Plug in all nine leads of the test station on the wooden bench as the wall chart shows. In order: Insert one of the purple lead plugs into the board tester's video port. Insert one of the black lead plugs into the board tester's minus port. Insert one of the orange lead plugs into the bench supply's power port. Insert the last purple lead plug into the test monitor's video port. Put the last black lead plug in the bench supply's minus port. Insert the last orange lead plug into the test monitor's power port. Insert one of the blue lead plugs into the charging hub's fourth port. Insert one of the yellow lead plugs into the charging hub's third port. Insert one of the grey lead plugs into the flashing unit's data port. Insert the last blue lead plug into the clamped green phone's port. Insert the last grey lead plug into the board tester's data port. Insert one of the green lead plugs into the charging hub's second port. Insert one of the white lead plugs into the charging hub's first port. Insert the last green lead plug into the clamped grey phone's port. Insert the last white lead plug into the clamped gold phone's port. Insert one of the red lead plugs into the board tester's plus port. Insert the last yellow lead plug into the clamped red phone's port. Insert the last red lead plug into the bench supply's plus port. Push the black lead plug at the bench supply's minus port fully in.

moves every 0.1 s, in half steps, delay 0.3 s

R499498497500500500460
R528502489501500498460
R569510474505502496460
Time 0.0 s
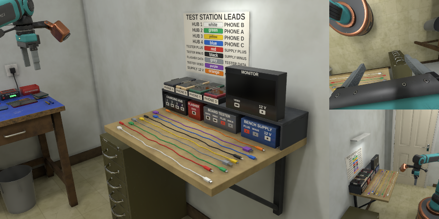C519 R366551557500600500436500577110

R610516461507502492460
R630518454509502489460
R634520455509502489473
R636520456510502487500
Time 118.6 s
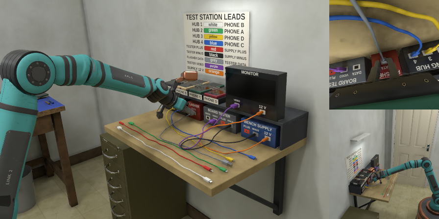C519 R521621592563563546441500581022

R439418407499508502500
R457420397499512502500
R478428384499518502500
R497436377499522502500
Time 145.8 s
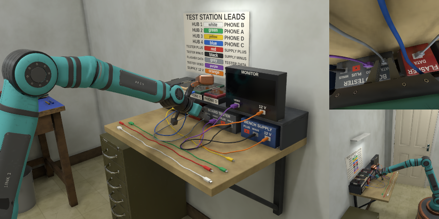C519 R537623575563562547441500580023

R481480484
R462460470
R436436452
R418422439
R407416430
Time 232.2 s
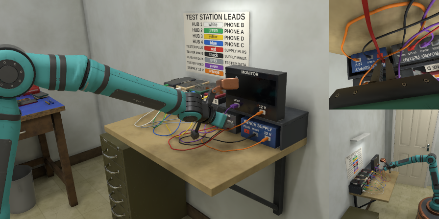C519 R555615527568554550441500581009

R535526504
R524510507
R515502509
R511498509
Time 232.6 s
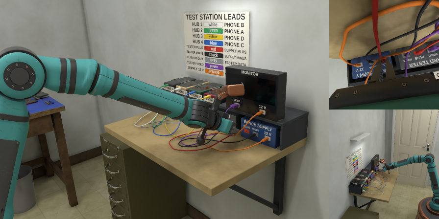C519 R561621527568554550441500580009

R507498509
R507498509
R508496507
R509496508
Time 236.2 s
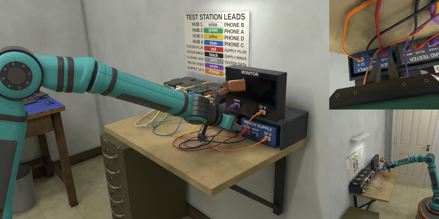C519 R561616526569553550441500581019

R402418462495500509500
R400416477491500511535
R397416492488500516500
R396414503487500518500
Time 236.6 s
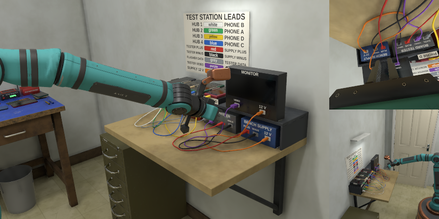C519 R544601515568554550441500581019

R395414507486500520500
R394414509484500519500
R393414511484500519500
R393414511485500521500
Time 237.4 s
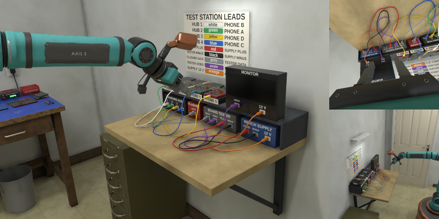C519 R510574516555573541441500581054

hold
hold
hold
R536524494506500494465
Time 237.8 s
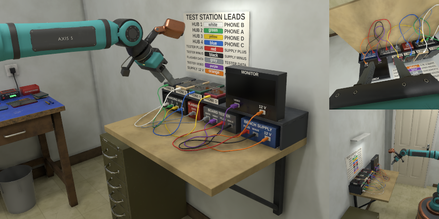C519 R499565517550579536441500581054

R576550490510500487500
R610574484514500480500
R618580482515500479500
R616578481516500477500
R616578481516500477500
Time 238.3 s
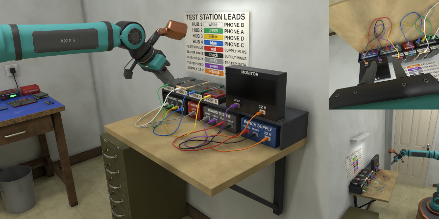C519 R503568516552576538441500581031

R618580482516500477500
R619580485515500479500
R615580495513500482500
R610580508510502487500
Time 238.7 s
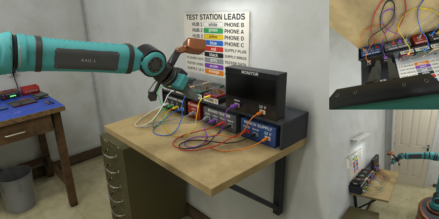C519 R523581514560566545441500580019

R604580525507502492500
R597578537503502495500
R590574545
R580568546
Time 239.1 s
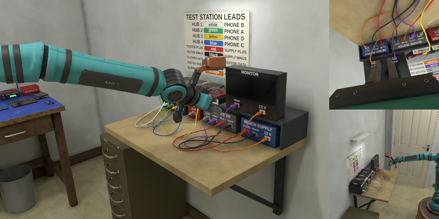C519 R542595513566556550440500580019

R569560541
R559550533
R550538518
R543530502
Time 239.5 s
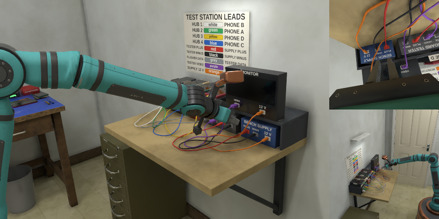C519 R558608519568554550441500581019

R536524491
R532522489
R523522493
R515522498
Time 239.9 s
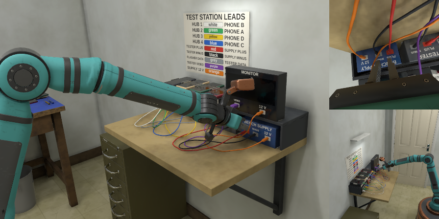C519 R568616523568554550441500581019

R507524500
R503522502
hold
hold
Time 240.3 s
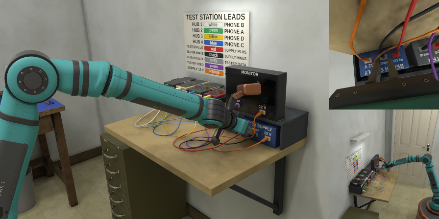C519 R573620521568554550441500581019

hold
R497504501502500501481
hold
R497502501
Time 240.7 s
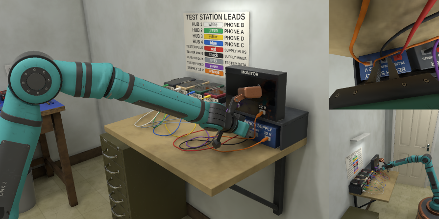C519 R573622522568554550441500581019

hold
hold
R501502503
R502502504
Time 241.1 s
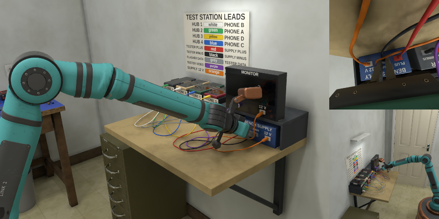C519 R573622522568553550441500581010

R506502506
R508502510
R510502511
R513502513
hold
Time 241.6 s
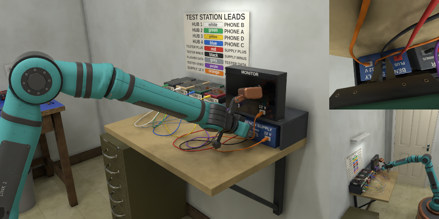C519 R573622522568554550441500581009

hold
hold
R508500510501500498500
hold
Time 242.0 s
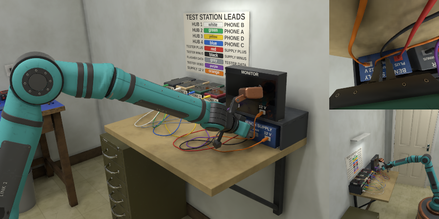C519 R574622522568554550441500581010

hold
hold
R502500504
R497500501
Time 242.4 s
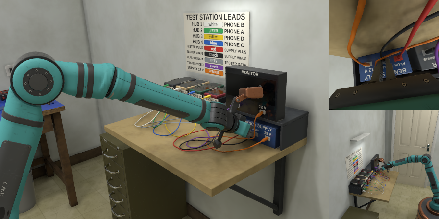C519 R574622522568555549441500581009

R496500500
hold
R496500500
hold
hold
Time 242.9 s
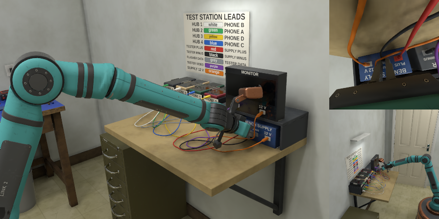C519 R574622522568554550441500581009

R492500498
R490498497
R488498493
R486498492
hold
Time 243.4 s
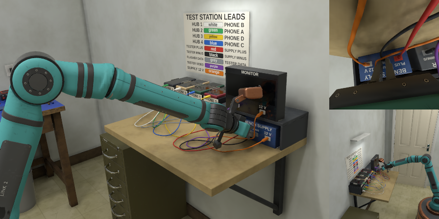C519 R574622522568554550441500581009

hold
hold
hold
R499498502
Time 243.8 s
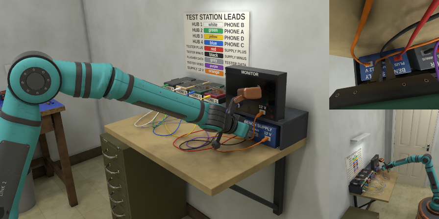C519 R573622521568554550441500581009

R501498503
R504498505
R506498506
R506498506
R507498509
R507498509
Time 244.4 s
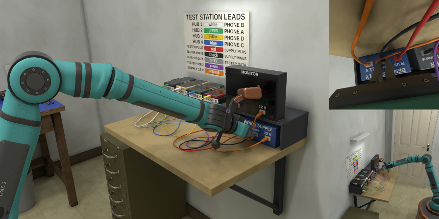C519 R573622521568554550441500581009

R508498507
hold
hold
R504498505
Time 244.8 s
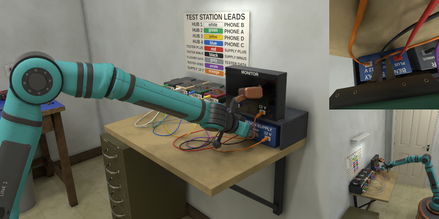C519 R574622522568554550441500581009

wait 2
R501498503
R497498501501500498510
R497498501501500498507
hold
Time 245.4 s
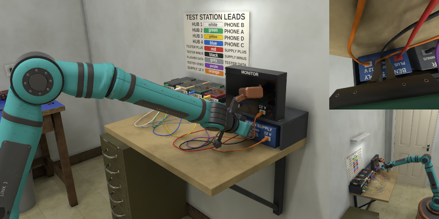C519 R574622522568554550441500581009

hold
hold
R494500499
R493502496
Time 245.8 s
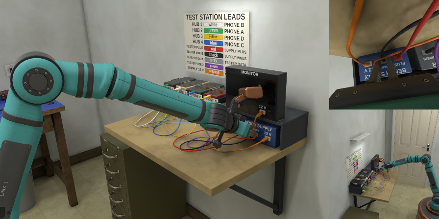C519 R574622522568554550441500581016

hold
hold
hold
hold
R497500501500500500483
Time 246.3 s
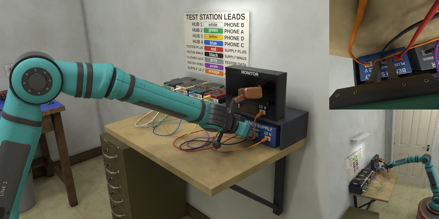C519 R574622522568553550441500581016

hold
hold
hold
R494500499
R490500497
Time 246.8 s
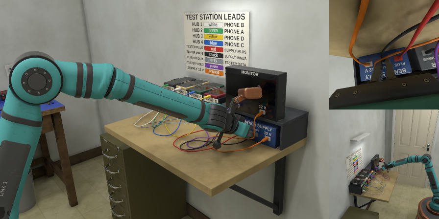C519 R574622522568553550441500581010

R485500493
R483500490
R481498489
R482498487
R483498490
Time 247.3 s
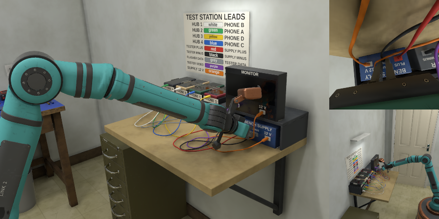C519 R573623521569553550441500581010

R483500490
R486500492
hold
hold
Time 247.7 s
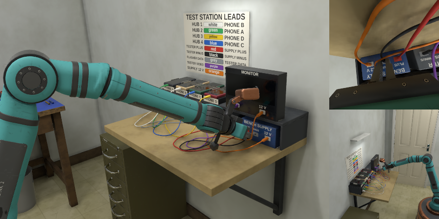C519 R571623520568553550441500581009

R496500500
hold
hold
hold
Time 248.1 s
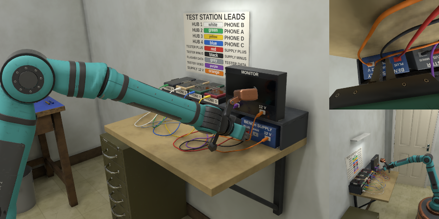C519 R569623518568553550441500581009

hold
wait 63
R499498502499500502500
R501498503498500503500
R502498504
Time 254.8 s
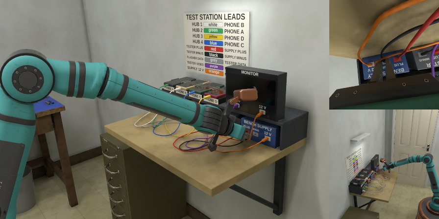C519 R569623518568553550441500581009

R502498504498500503500
R504498505
R505498508
R507498509
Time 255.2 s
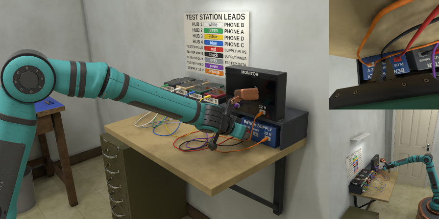C519 R570623519568555549441500581009

R508498507
R508498507
R509498508
R508496510
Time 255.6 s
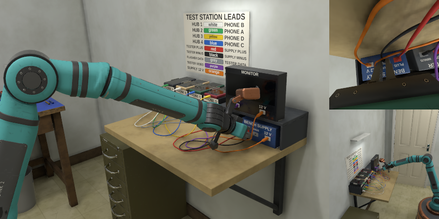C519 R571623520567556549441500581009

R508496510
R511496509
R513496510
R514498511
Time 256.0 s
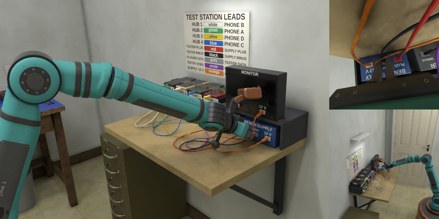C519 R572623521567556549441500581009

R513496513
R513498513501500498500
R512498512
hold
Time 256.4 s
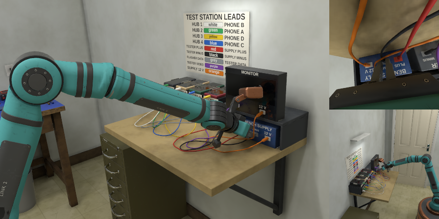C519 R573623521567557549441500581009

hold
hold
hold
hold
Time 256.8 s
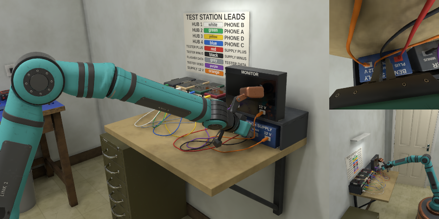C519 R574623522566557549441500581010

R507496509
hold
R507494509
R507492509
R505494510
hold
R505496508
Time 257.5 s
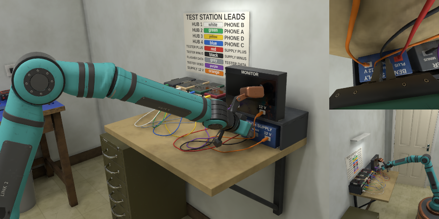C519 R574623522566557549441500581009

R505496503
R503496502
R502496504
hold
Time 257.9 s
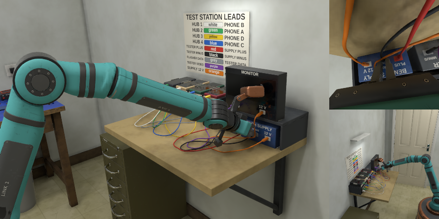C519 R575622523567556549441500581009

hold
R503496507
R505496508
hold
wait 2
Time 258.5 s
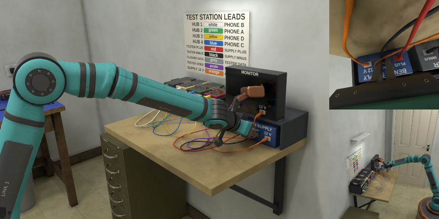C519 R575622523567556549441500581009

R499498502
R496498500
hold
hold
R496496500
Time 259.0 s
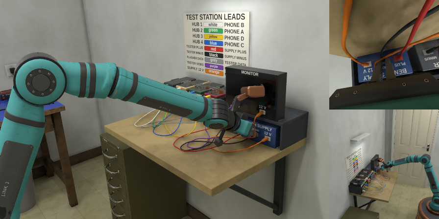C519 R575622523566557549441500581009

hold
hold
hold
hold
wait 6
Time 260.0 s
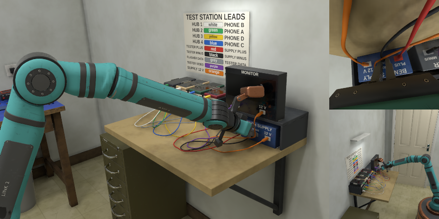C519 R575622523567556549441500581009

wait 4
R497496501500500500510
hold
hold
hold
R497498498
R486488492
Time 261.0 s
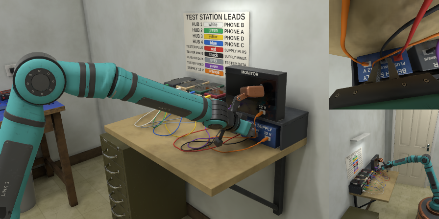C519 R575622523567556549441500581019

R472478481
R454462468
R439452454
R428444445
R421442441
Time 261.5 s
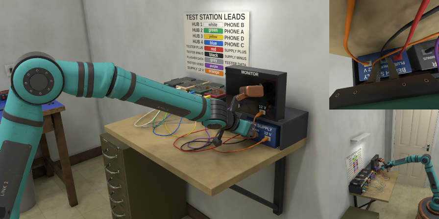C519 R574621522567556549441500581019

R427434440
R437422441
R466404452
R499398467
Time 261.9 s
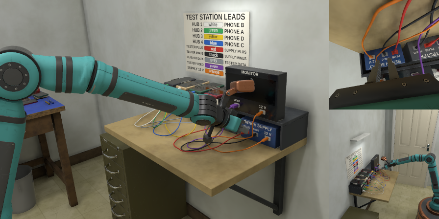C519 R563613514567556549441500581019

R538418495
R561450518
R553478525
hold
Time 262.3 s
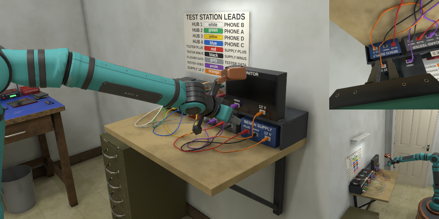C519 R556599505567556549441500581019

hold
R497494501
hold
hold
